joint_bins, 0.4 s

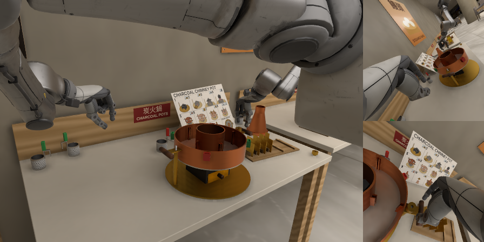R joints 77 62 -119 126 18 -66 127, 561 -244 200, 0 -1 -100, 97 -25 0, 26, tips 14 21 134, 16 80 135, 7 47 80, -11 43 71. L joints 58 92 -97 102 9 38 56, 547 361 319, 18 -39 -90, -38 82 -43, 8, tips 16 -33 134, 17 -67 136, 7 -47 80, -11 -43 71. Torso joints 860. Base. Camera -149 594 577, 77 -55 -34, -57 -82 3

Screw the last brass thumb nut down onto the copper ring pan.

124 173 117 107 96 203 88 64 128 128 128 128 128 128 128 128 128 128 128 128 127 127 128 127 129 129 127 19 128 128 128 128 128 128 128 128 128 128 128 128 129 128 128 128
